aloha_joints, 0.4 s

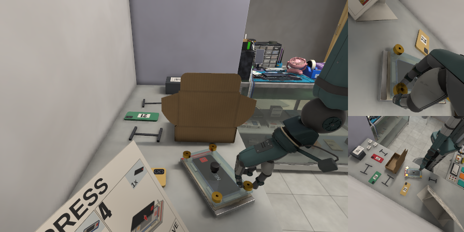R joints -34 33 141 -31 0, 387 240 52, 0 0 -100, 83 56 0, 9, tips 15 30 125, 16 64 126, 7 44 71. Torso joints 722. Base. Camera 291 636 452, 59 -64 -49, -73 -68 1
[-0.596, 0.577, 2.454, -0.533, -0.001, 0.09, 0.015, 0.030, 0.125, 0.016, 0.064, 0.126, 0.007, 0.044, 0.071, 0.722, 0.000, 0.000, 0.000]

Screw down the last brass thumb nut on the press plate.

[-0.596, 0.577, 2.454, -0.532, -0.001, 0.16, 0.012, 0.026, 0.124, 0.018, 0.069, 0.125, 0.007, 0.044, 0.071, 0.722, 0.000, 0.000, 0.000]
